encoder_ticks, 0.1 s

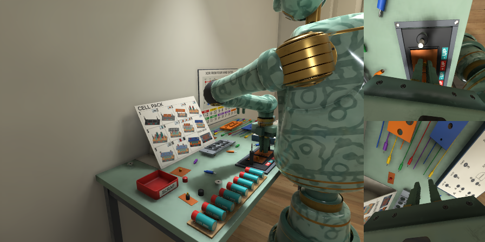R joints 116 73 -119 113 -117 92 -117, 420 -383 157, 1 0 -100, -79 -62 0, 22. L joints 82 -18 -111 97 100 -92 36, 225 -136 36, 1 0 -100, -93 37 0, 11. Torso joints 327. Base. Camera 21 779 388, 57 -79 -22, -82 -58 -5
3365,2879,691,3331,712,3095,714,22,2980,1839,785,3155,3186,1003,2456,11,327,0,0,2048

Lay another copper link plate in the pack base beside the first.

3365,2879,691,3331,712,3095,715,22,2976,1839,782,3152,3182,1005,2454,0,327,0,0,2048
